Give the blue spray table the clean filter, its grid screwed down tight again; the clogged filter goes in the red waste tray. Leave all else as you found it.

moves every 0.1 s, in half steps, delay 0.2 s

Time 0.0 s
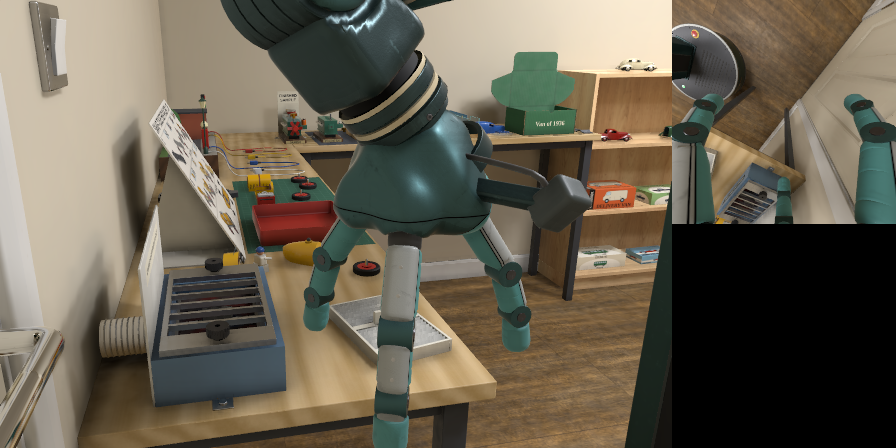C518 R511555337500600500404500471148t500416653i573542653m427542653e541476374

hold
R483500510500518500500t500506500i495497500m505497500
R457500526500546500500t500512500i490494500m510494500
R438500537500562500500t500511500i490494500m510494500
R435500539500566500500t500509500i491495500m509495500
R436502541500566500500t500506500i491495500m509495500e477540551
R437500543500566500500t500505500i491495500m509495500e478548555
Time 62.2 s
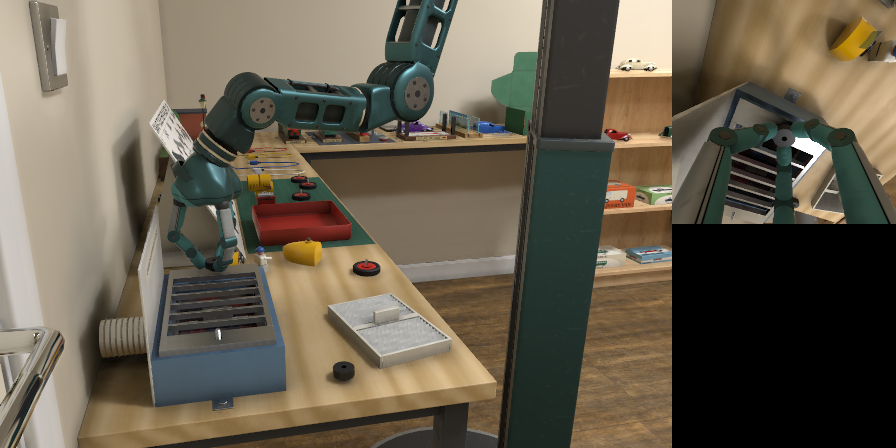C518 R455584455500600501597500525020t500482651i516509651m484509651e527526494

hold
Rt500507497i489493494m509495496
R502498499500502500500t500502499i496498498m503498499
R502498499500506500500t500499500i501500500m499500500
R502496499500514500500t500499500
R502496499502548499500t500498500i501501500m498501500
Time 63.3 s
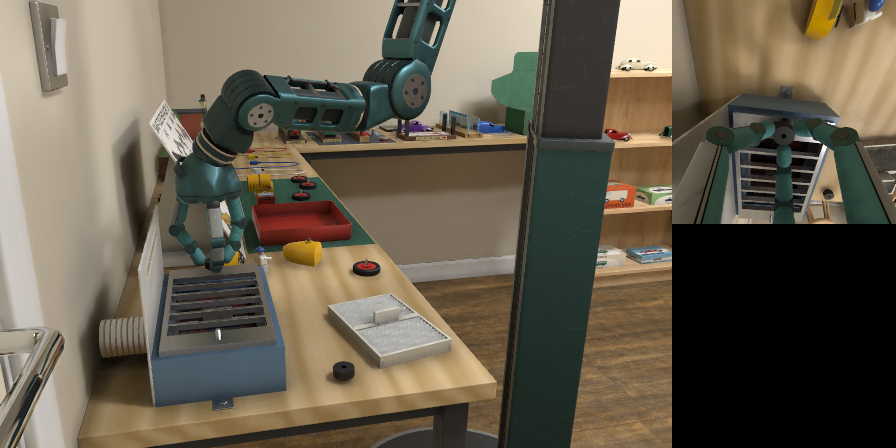C518 R455583455500600500593500462029t500477651i520511652m480511651e522523487

R498500501502610499500m498501501
R499498498502610499500
R499498498500610500500
R498500501500610500500
R498500501500610497500
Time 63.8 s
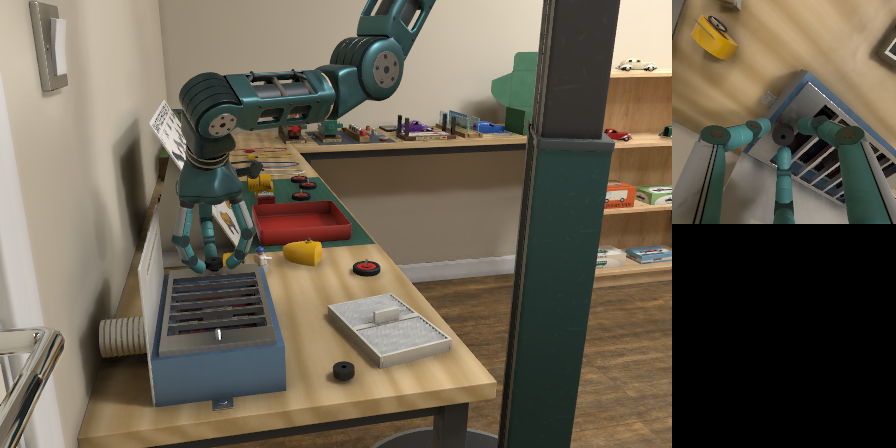C518 R455583455500600500515500401037t500473652i523513652m477513652e508512476

R498498501500610497500
R500498503502610499500
R500500503502610499500
R501500502500610500500
R500500500500610500500
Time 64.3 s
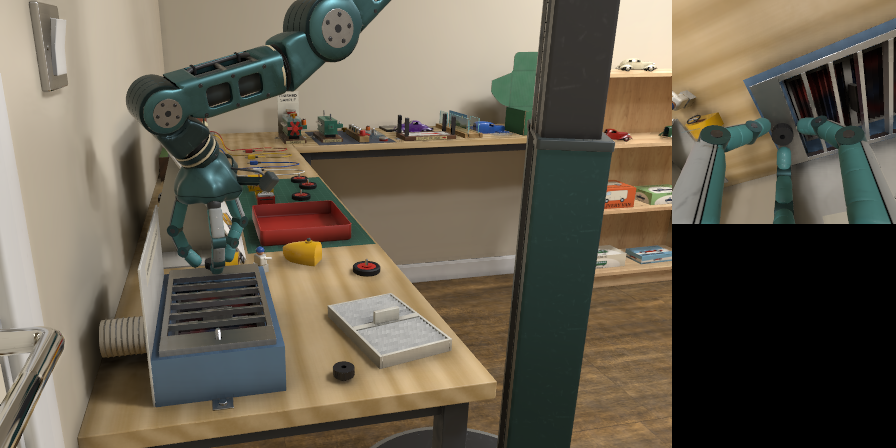C518 R455583455500600500423500436037t500473652i523513652m477513652e492499475

R501500502500610500500
R500500503498610501500
R501500502498610501500
R501500502498610501500
R503500500500610500500
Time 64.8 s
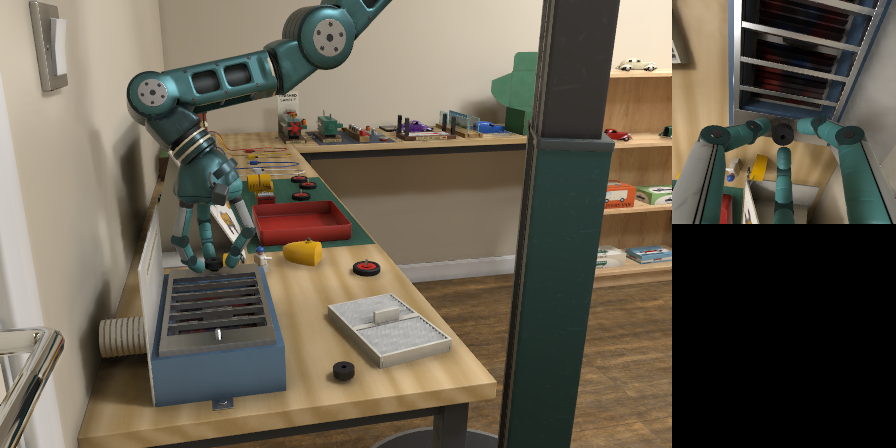C518 R454583455500600500405500532037t500473652i523513652m477513652e498509487

R503500500500610500500
R501500502500610500500
R501502502500610500500
R503502500500610500500
R503500500500610500500
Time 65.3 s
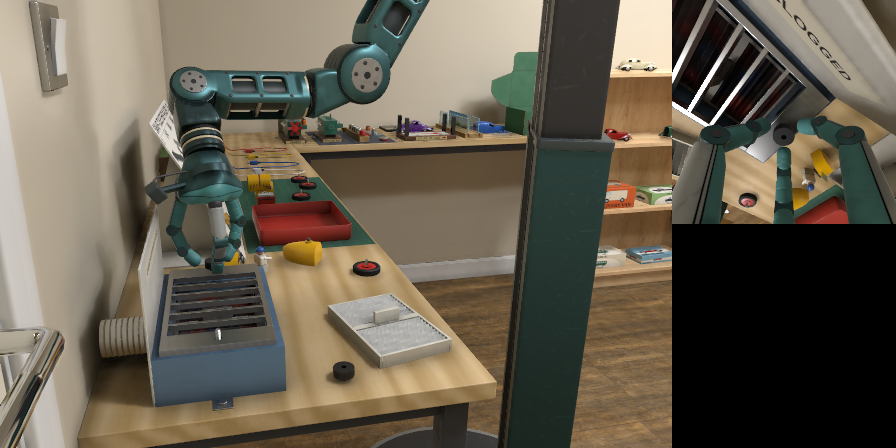C518 R455583455500600501479499598037t500473652i523513652m477513652e514522495

R500502500500608503500
R500504497500604503500
R500502497498570501500
R500500497498528501500
hold
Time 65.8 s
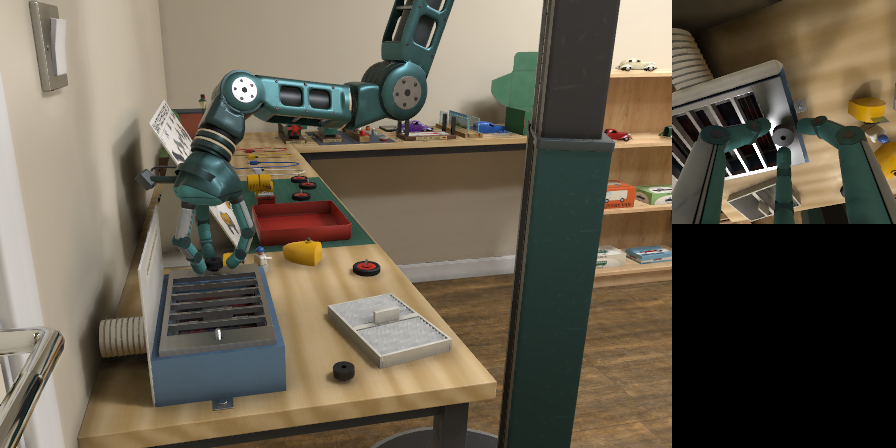C518 R455583455500600500569500572037t500473652i523513652m477513652e526526497

R500500500
Rt500502500m501499500
Rt500507500i495497500m506496500
Rt500511500i491495500m509495500
Rt500503499i496498499m505497498
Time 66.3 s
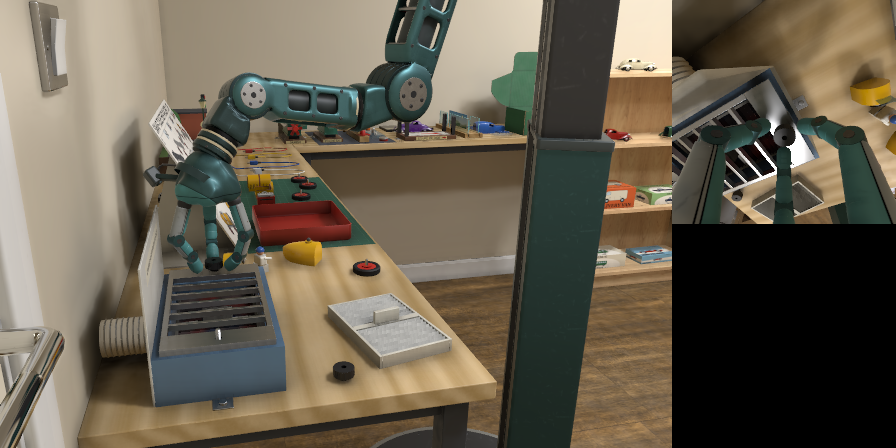C518 R455583455500600500573500568036t500474652i523513652m477513653e527526497

Rt500501500i500500501m501499500
Rt500503499i497498499m504498498
Rt500509497i490494496m511494496
Rt500512495i485492492m515491492
R500500500500496500500t500509496i489494494m512493494
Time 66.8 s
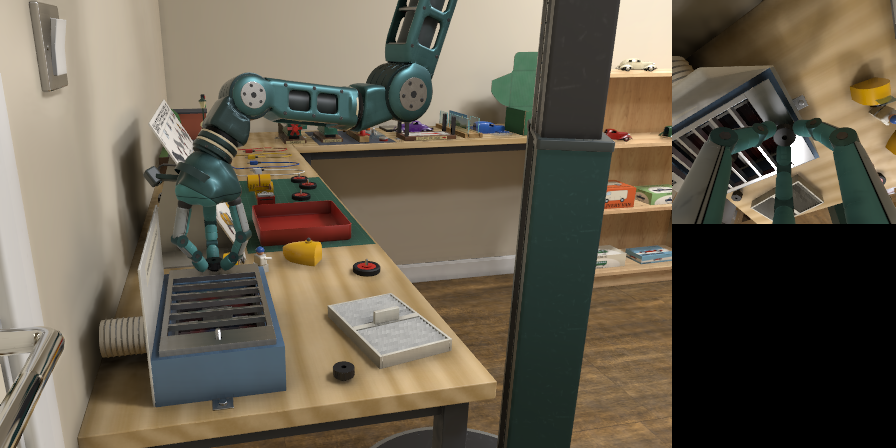C518 R455583455500600500573500568021t500482652i517510652m484510652e527526497

R500500500502464499500
R500500503502424499500i490494495
R500502503500400500500
R498500501500392500500t500510496i489493495m513493494
R498500501500388500500t500511495i487493493m514492492
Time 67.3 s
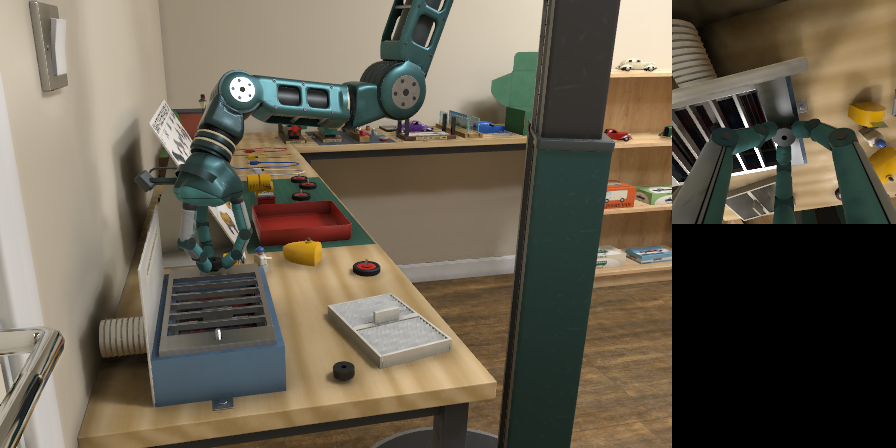C518 R455584455500600501534499594020t500482652i516510652m484509652e522525497

R498500501499386498500t500512494i486492492m516491491
R498500501499388498500
R498500501502388499500
R497500500502388499500i486492493
R497500500502388499500
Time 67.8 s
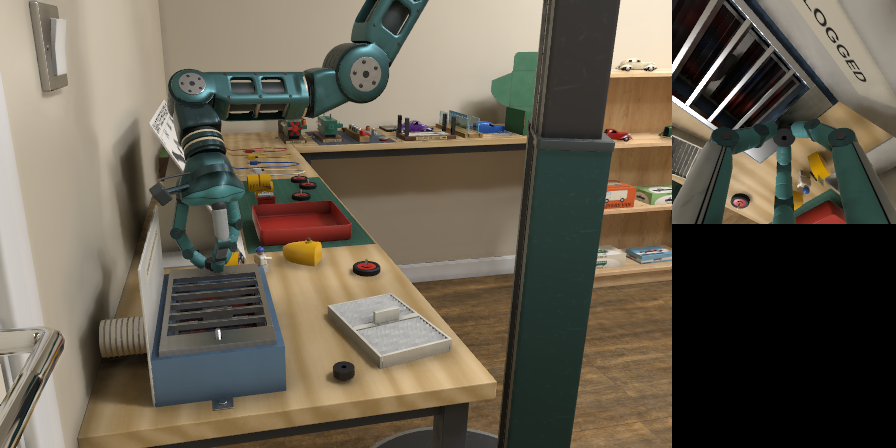C518 R455583455499600500436499577019t500482652i516509651m484509652e505516492

R497500500502390499500
R499500498502388499500
R499500498502388499500
R500500500502388499500
R500500500501388502500
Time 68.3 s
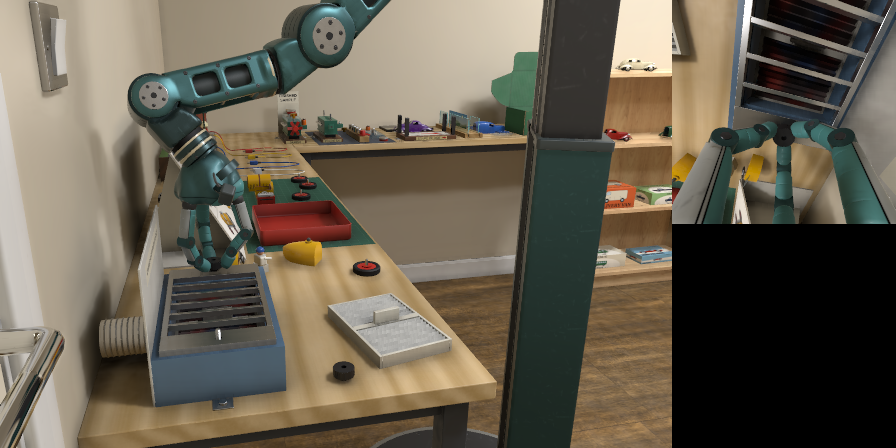C518 R455583455500600499401500485019t500482652i516509651m485509652e492502480

R500500500501388502500
R500500500501388502500
R500500500501388502500
R500500500501388502500
R500500500502386503500
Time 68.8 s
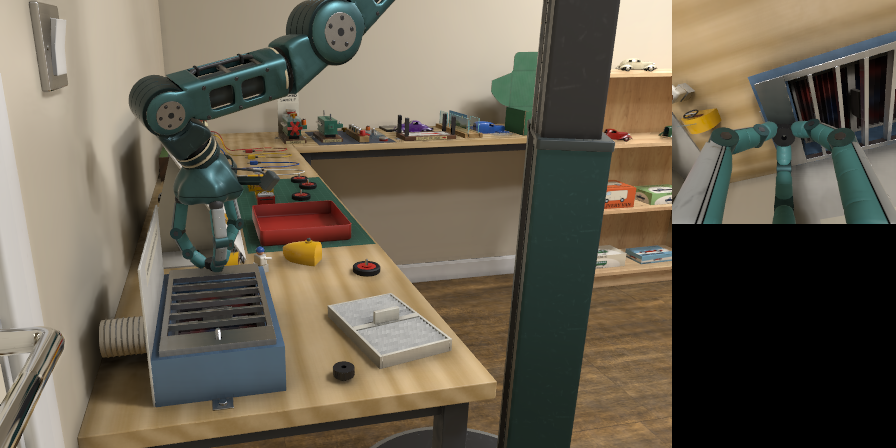C518 R455583455501600499472499404019t500482652i516509652m485509652e500506475

R502500499501386504500t500513494i487492493m515490492
R502500499500388503500i487492493m515490492
R500500500501390502500i487492493m515490492
R500500500501388502500i487492493m515490492
R501500502500388503500i487492493m515490492
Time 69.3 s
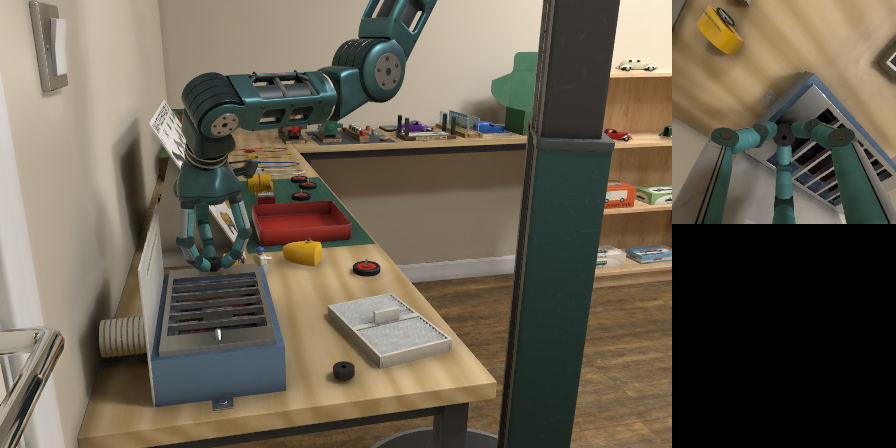C518 R455583455502600500568499427019t500482652i516509652m485509652e516519482

R501500502500388503500i487491493m514490492
R501500502500390503500i487491493m514490491
R501500502498394501500i487491493m514490491
R498500501498422501500i487491493m514490491
R498500501500464503500i487491493m514490492
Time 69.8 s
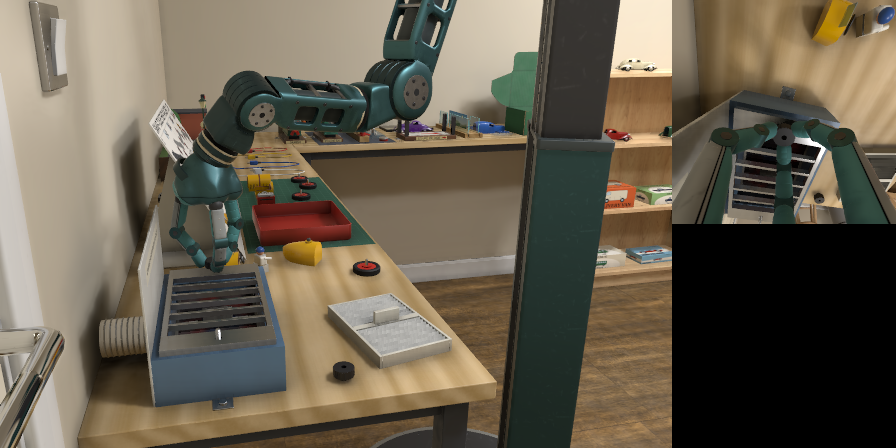C518 R455583455501600500599499510019t500482652i516509652m485509652e527526493

Rm515489491
R498500501500500500500i487491493m515489491
Rt500512494i488492493m514490492
Rt500506498i494496497m507495497
R500500500500502500500t500499500i500500501m501500500
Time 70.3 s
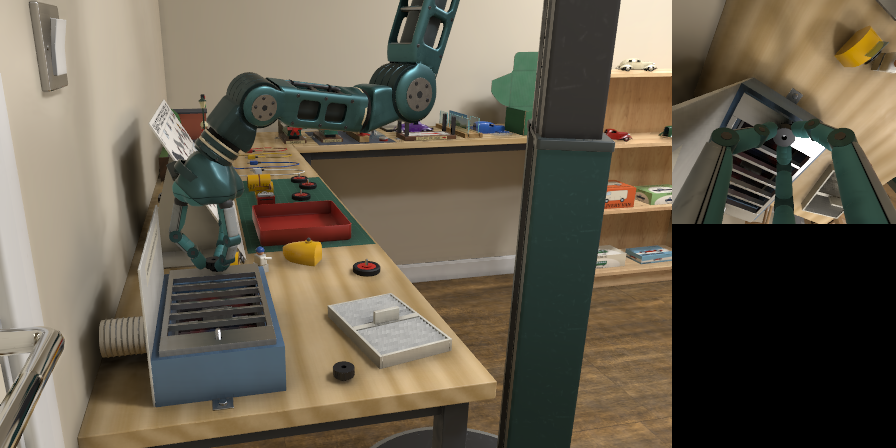C518 R455583455500600500597500526019t500483652i516509652m484509652e528526495

R500500500500504500500i501500500m499500500
R500500500502506499500t500498500i501501500m499501500
R500500500502532499500i502501499m498501499
R501500502499572498500t500497499i503502499m498501499
R500500500500598500500t500494500i505503500m494503500
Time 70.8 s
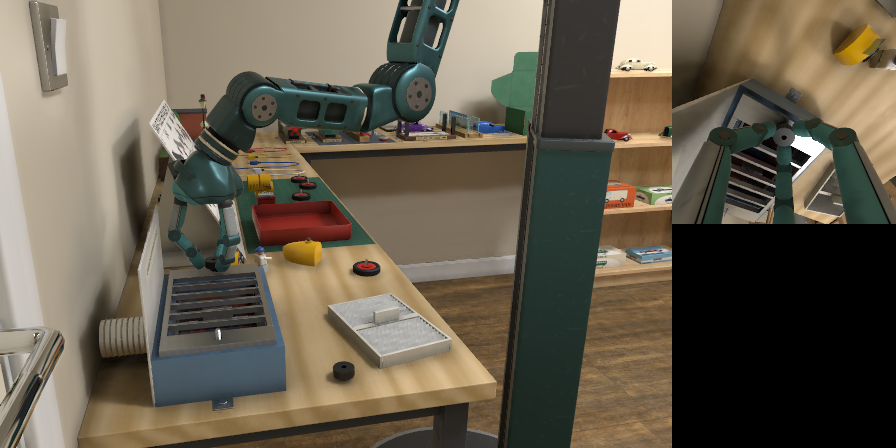C518 R455583455500600501599500515024t500480652i518510652m482510652e527526494

R500500500500608500500t500493500
R499498498500610500500t500496501i503502501
R499498498500610500500
R499500498502610499500
R499500498502610499500
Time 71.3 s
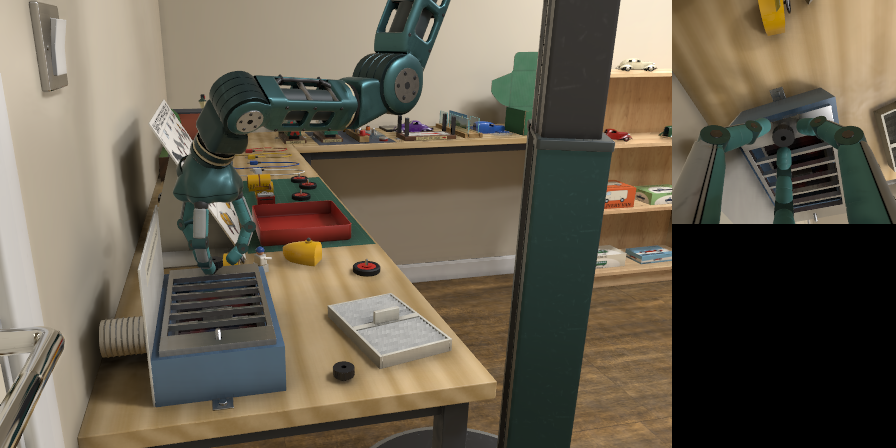C518 R455583455500600499560499420037t500473653i523513652m477514652e518520484

R500500500500610500500
R498500501500610500500
R498498501502610499500
R498498501500610497500
R498500501500610497500
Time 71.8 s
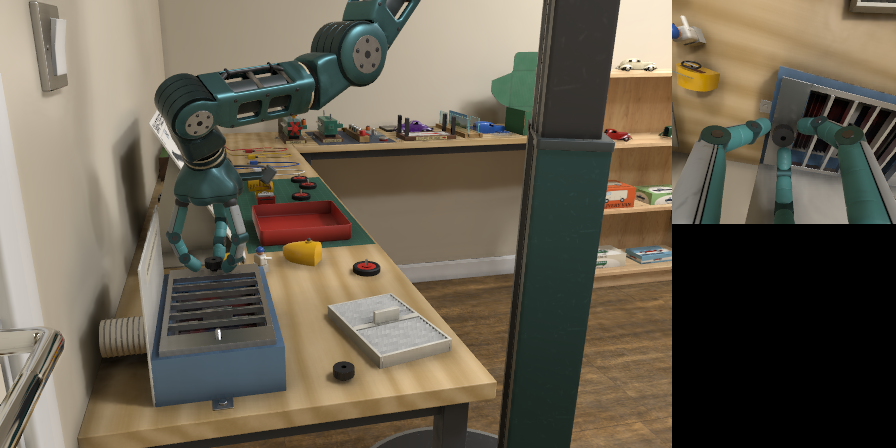C518 R455583455500600500472500404037t500473653i523513652m476514652e502507475

R498500501502610499500
R501498502501610502500
R501498502500610500500
R502500503500610500500
R498500501498610501500
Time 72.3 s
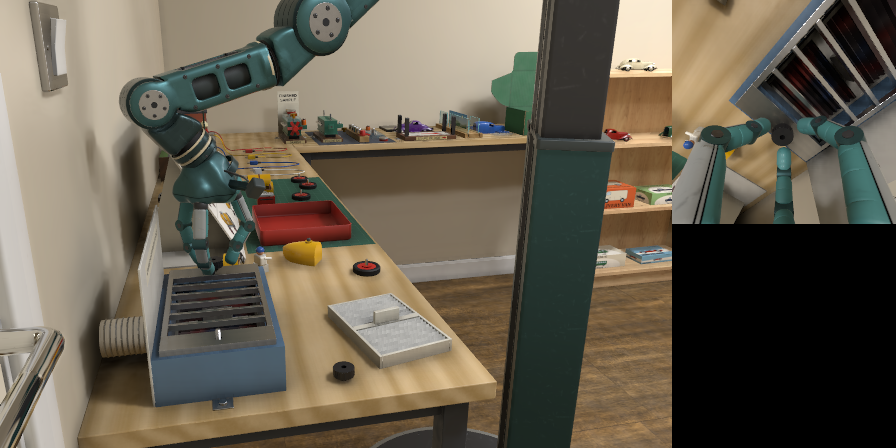C518 R455583455500600500403500474037t500473653i523513652m476514652e492501478

R501502502498610501500
R501500502498610501500
R503500500500610500500
R503500500500610500500
R503500500500608500500
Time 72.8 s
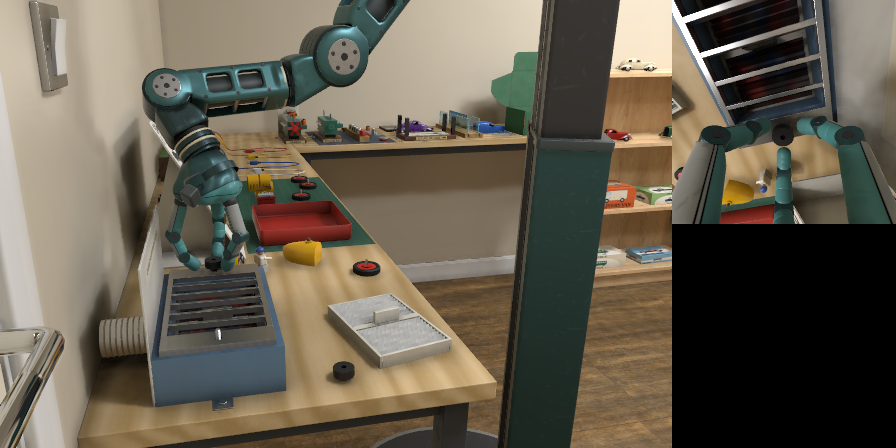C518 R454583455499600501428499570037t500473653i523513652m476514652e503514490

R501500502498608501500
R501502502498610501500
R501502502500610500500
R502500499500608500500
R500502497500606500500
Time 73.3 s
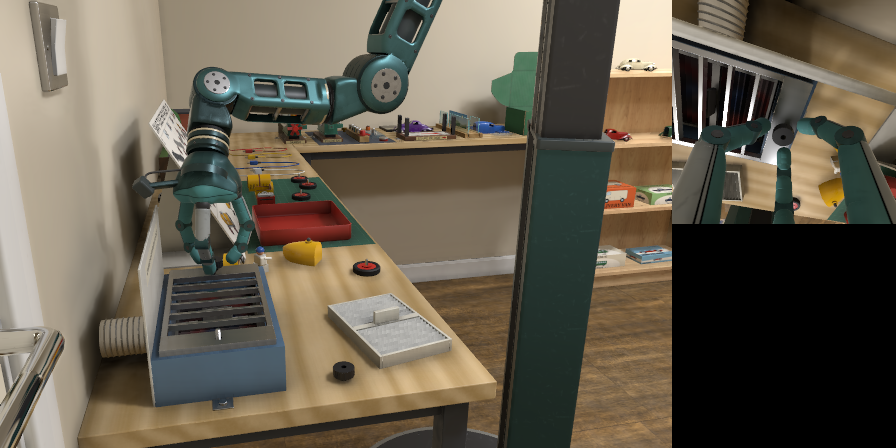C518 R455583455500600501522499598037t500473653i523513652m476514652e520524496

R500502497498586501500
R499500498500544503500
hold
hold
hold
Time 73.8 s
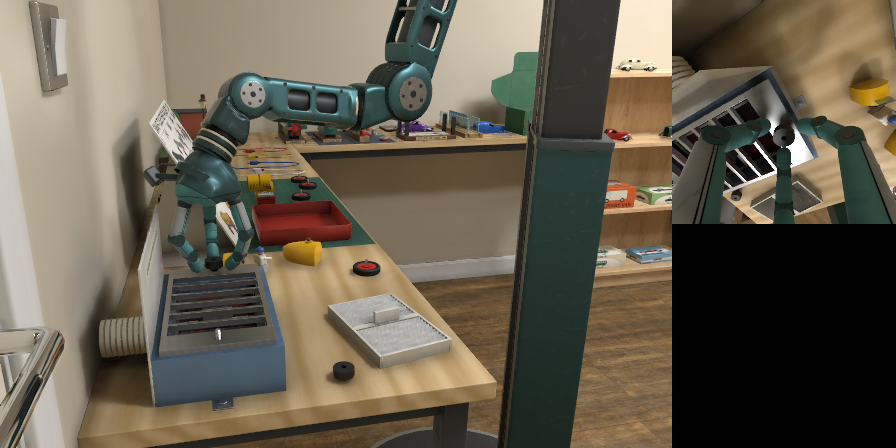C518 R455583455500600500573500568037t500473653i523513652m476514652e527526497

Rt500506500i496498500m504498500
Rt500511500i491495500m509495500
Rt500503499i497498499m503498499
Rt500506497i491495496m509495496
Rt500510495i487493493m513493493
Rt500507498i492495497m509495497
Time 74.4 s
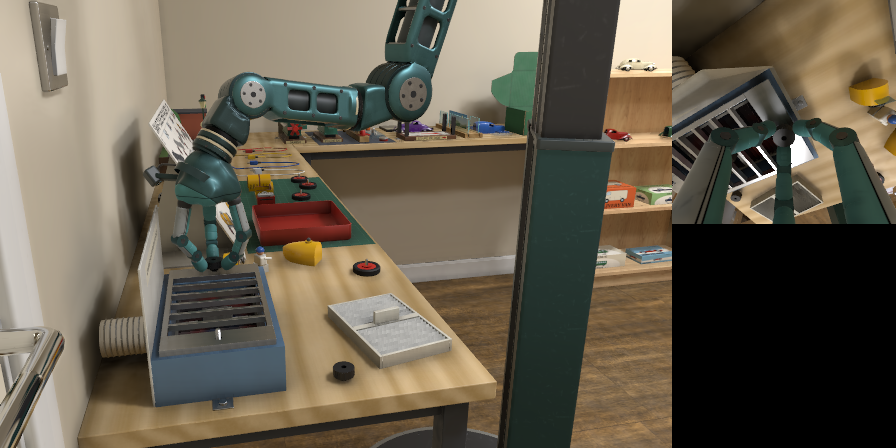C518 R455583455500600501573500569025t500480652i518510652m482510652e527526497

R500498500500480500500t500507497i491495496m509495496
R501500502500440500500t500508497i490494496m510494496
R501500502499408498500i489494495m510494495
R501500502499394498500t500509496m511494494
R500500500500388500500t500510495i487492493m512493493
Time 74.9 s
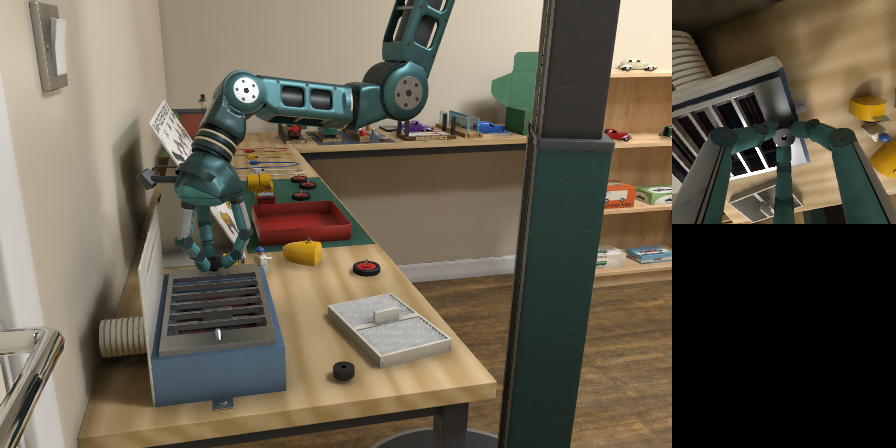C518 R455583455500600501542500591020t500481652i516509651m484509651e523525497

R500500500500388500500t500512495i485492492m514492493
R500500500500388500500t500511495
R498500501500388497500
R498500501500388497500
R498500501500390500500
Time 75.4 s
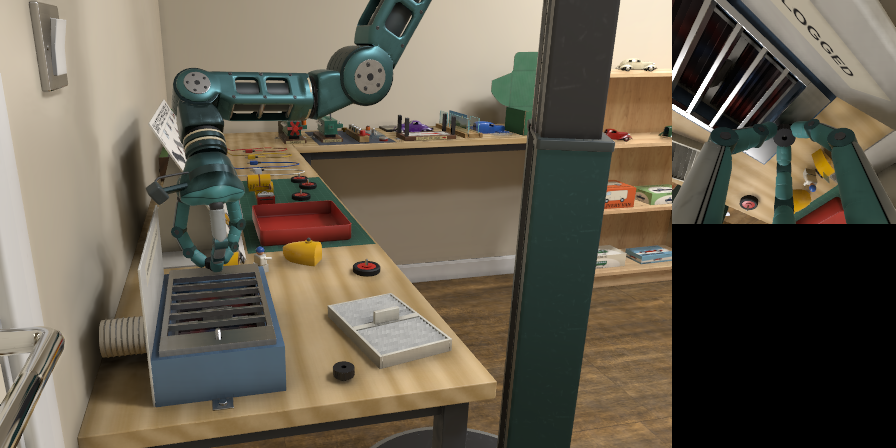C518 R455583455499600500443499582019t500482651i516509651m484509651e506517492

R500500500500390500500
R499500498502388499500
R499500498502388499500
R499500498502390499500
R499500498500390500500
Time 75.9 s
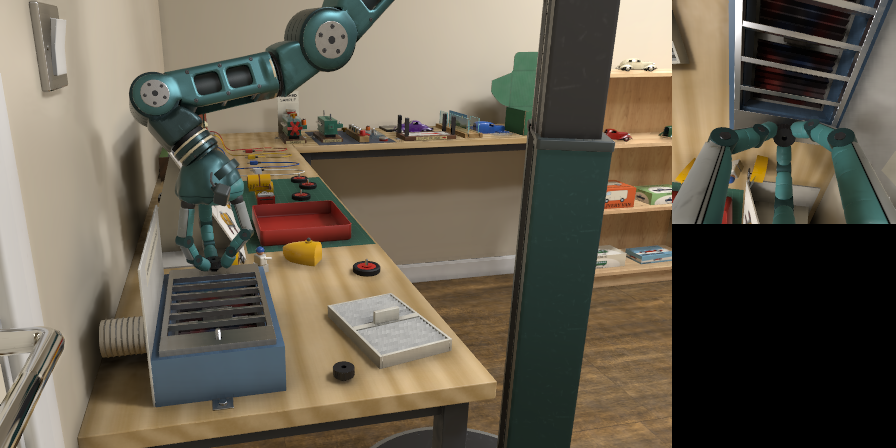C518 R455583455500600500400500493019t500482651i516509651m484509651e493503481

R499500498500388500500
R499500498500388500500
R500500497500386503500
R502500499498388504500
R502500499500388503500
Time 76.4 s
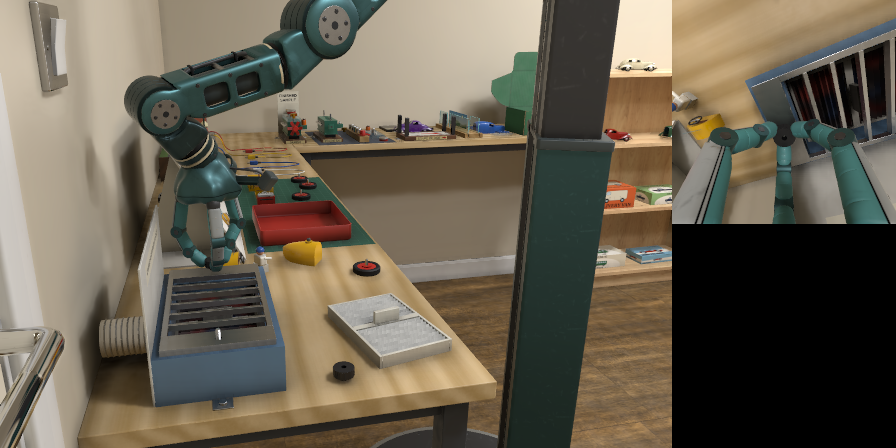C518 R455583455501600500455500411019t500482651i516509651m484509651e498504474

R502500499500388503500
R502500499500388503500
R502500499500388503500
R502500499500386503500
R502500499498386501500
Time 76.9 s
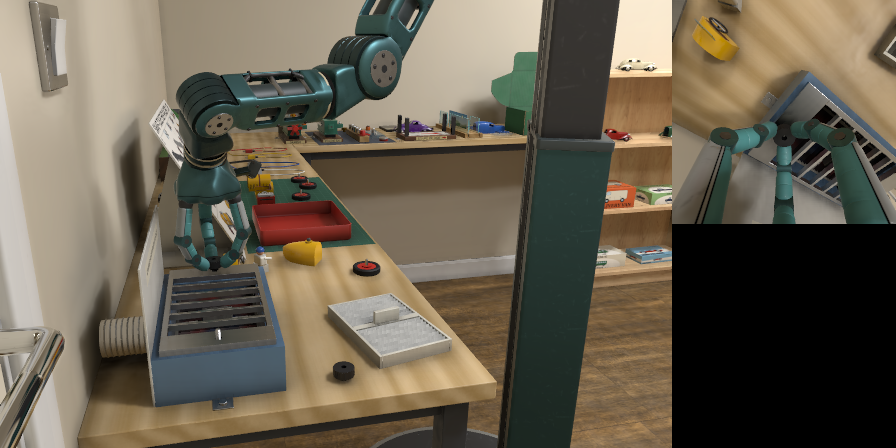C518 R455583455501600500553499415019t500482651i515509651m484509651e515518481

R503498500498388501500
R503496500497390502500
R503494500497390502500
R500494500498406504500
R500496500498446504500
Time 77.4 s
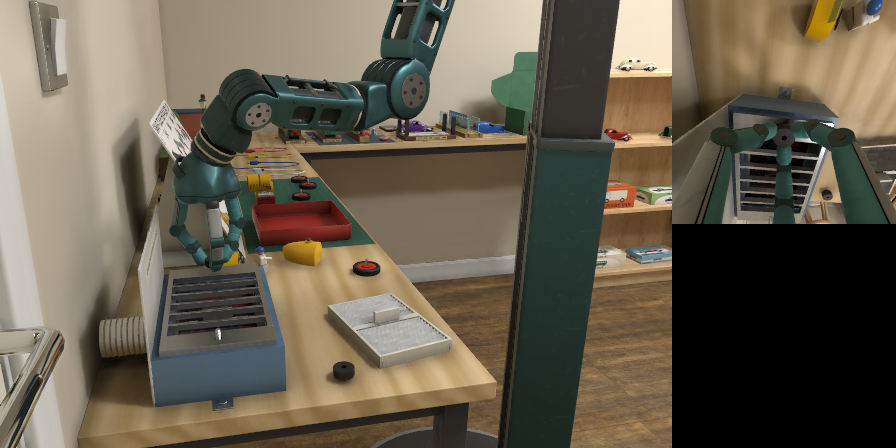C518 R455583455502600501600498502019t500482651i516509651m484509651e526525492

R500498500497482502500
hold
hold
R504488502
R511480509500504500500
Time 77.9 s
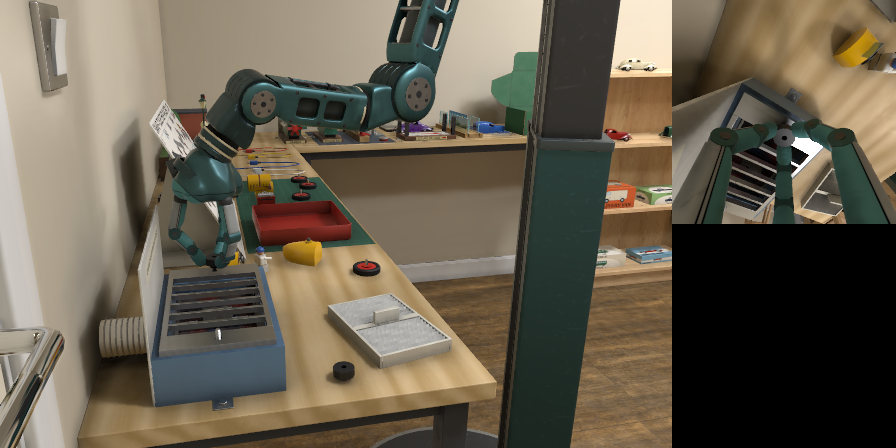C518 R455582455500600501597500526019t500482651i516509651m484509651e528526495

R535484529500514500500
R560494550500526500500
R578498567500534500500
R588502575500538500500
R589516577500538500500m515493492
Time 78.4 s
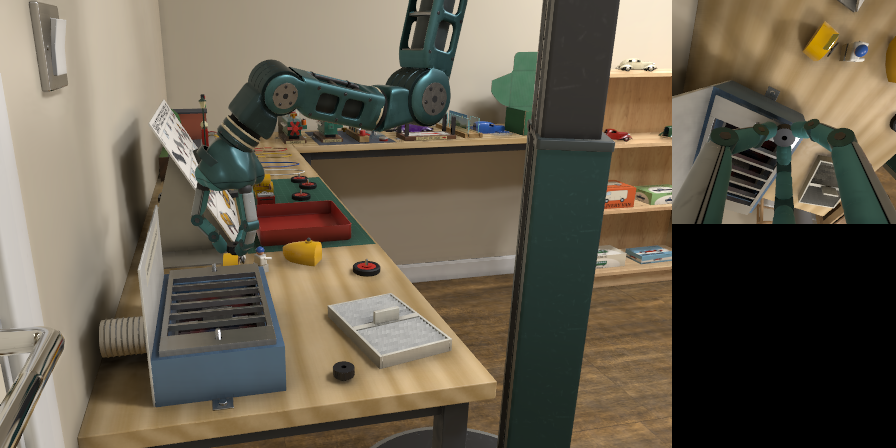C518 R466579465500600500600500509019t500482651i516509651m484509651e539529502

R583532571502536499500
R564562555502528499500
R543584536502518499500
R521576519m515493492
R506554505500502500500m515493492
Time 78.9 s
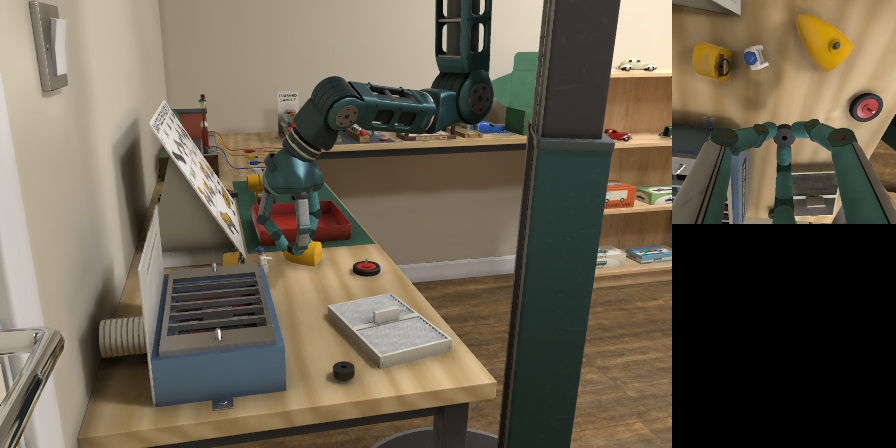C518 R486592481500600500598500481019t500482651i516509651m484509651e558530514

R500536500m515493492
R500526500m515493492
R500514500m515493492
Rm515493492
Rm514493493
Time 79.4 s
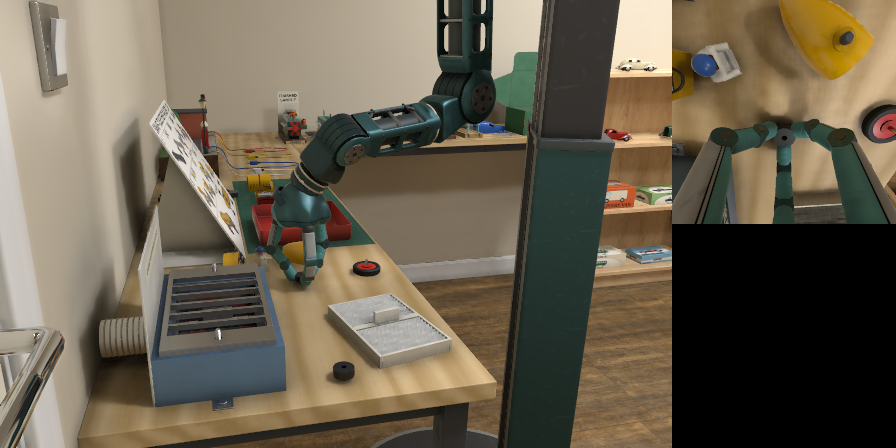C518 R486601482500600500598500480019t500482651i516509651m485509651e558530514

Rm514493493
Rt500508497i489493494m511495495
Rt500503499i496498498m504498498
Rt500499500i501500500m499500500
R500500500t500499500
R500496500t500499500m499500500
R500478500
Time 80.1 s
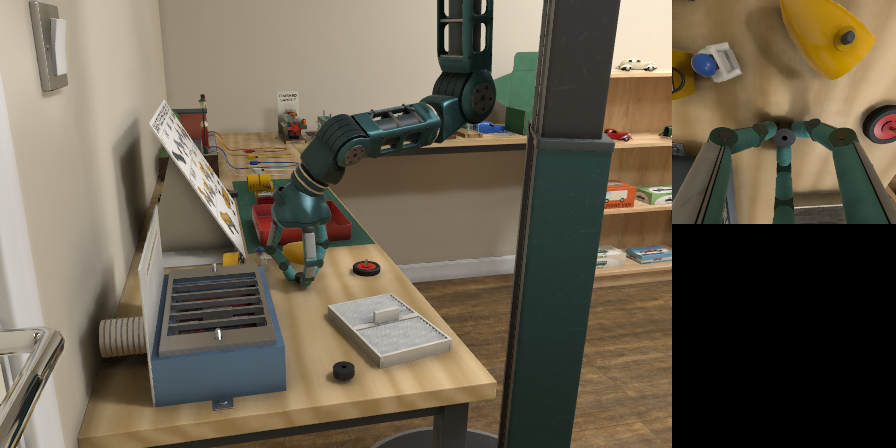C518 R486601482500600500598500480023t500481652i517510652m483510651e558530514

R502456496
R518440477
R535440453500498500500t500500499
R552458428500494500500
R564480410499494498500
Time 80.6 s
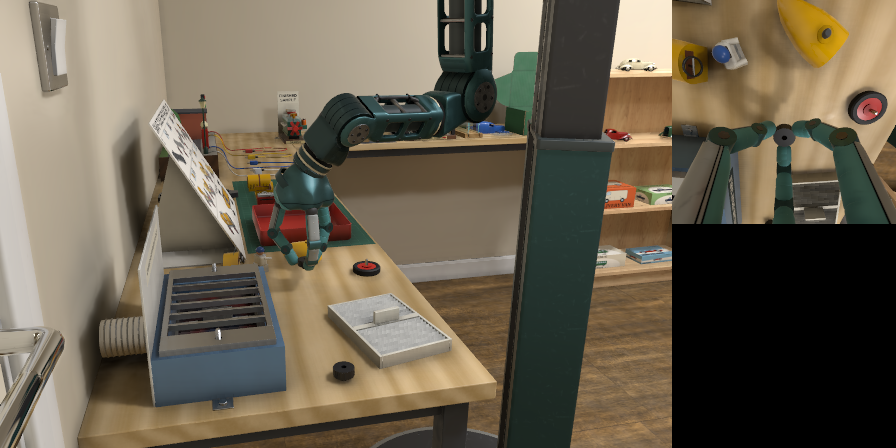C518 R490590477499600500598501480024t500480652i517510652m483510652e558529516

R568494402499494498500m501499499
R570500401500494497500
R570500401500494497500
R569500404499494498500
R558500419499494498500
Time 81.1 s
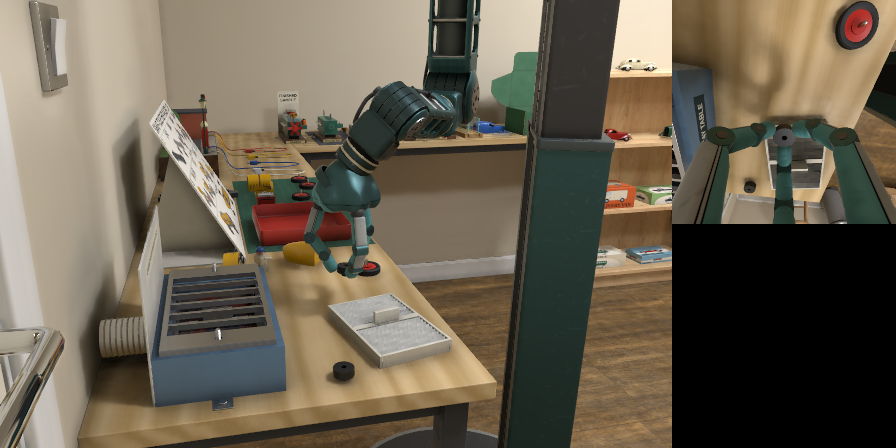C518 R510587449499600501599501487023t500480651i517510652m483510651e550530510

R543500440
R523500467499498498500
hold
hold
hold
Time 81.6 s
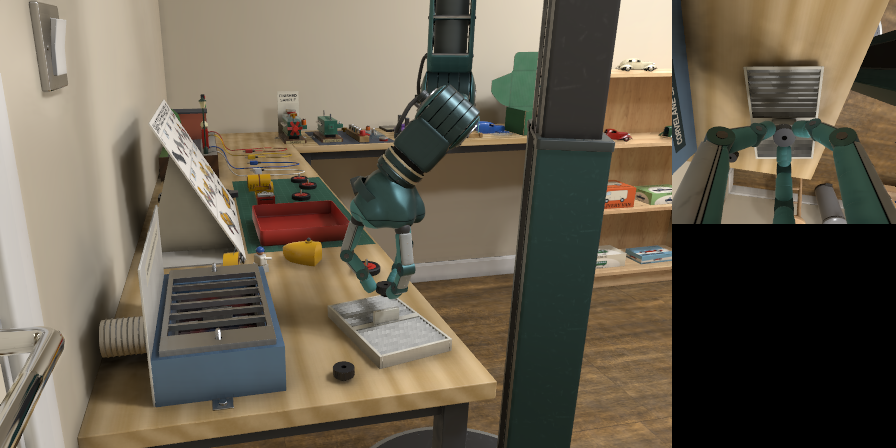C518 R518587438500600500599500489023t500480651i517510652m483510651e548530501

Ri499500499
hold
hold
hold
R501518502t500500501i502501501m498501501
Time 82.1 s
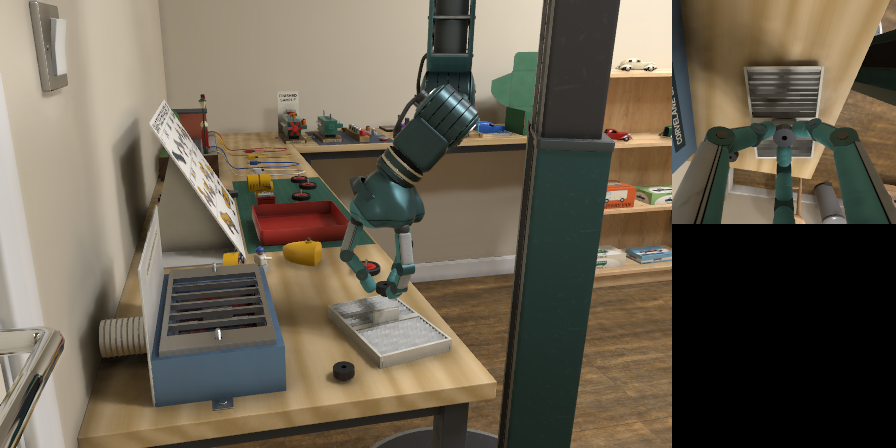C518 R518587438500600500599500489023t500480651i517510651m483510651e548530501

R501534502t500501500i497498499m503498499
R500534500t500506498i491495496m509495496
R500526500t500511495i485491492m515491492
R500524500i486492493m513493493
R500528500m511494495
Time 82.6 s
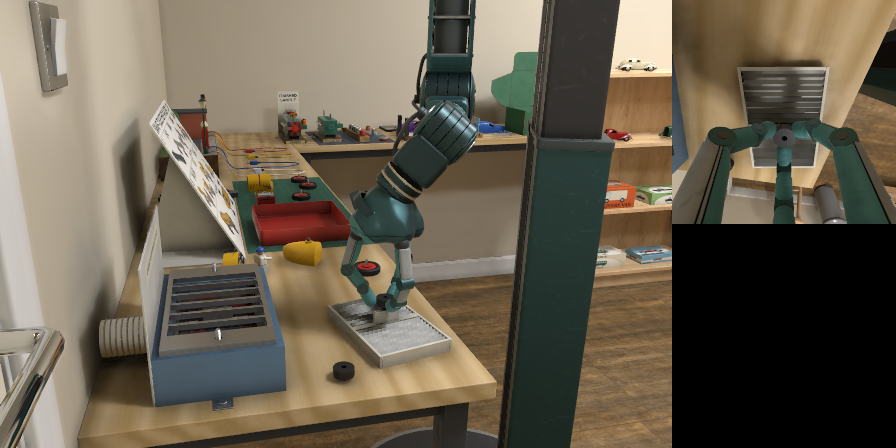C518 R518593439500600500599500489019t500482651i516509650m485508650e548530501

R500526500m511494496
hold
Rm508495497
hold
Rm507496498
